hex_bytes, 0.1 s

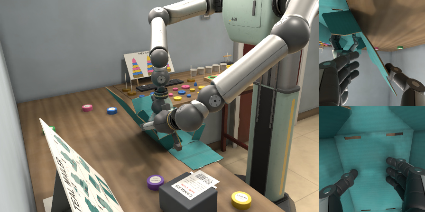R -9 545 1103, 1 100 0, 87 -1 49, 60, tips 0 -39 145, 23 38 147, 0 38 147, -23 37 147. L -36 412 871, -44 43 79, -87 0 -49, 54, tips 0 37 145, 23 -35 146, 0 -35 146, -23 -35 147. Base. Camera 566, -2 37 93, 100 5 0

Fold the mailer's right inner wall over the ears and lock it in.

8008008008008008008DA8008008008007F47FA8008008008008008007B87E08107F783B808A5E8007EF800800812800800811800800812800800800800
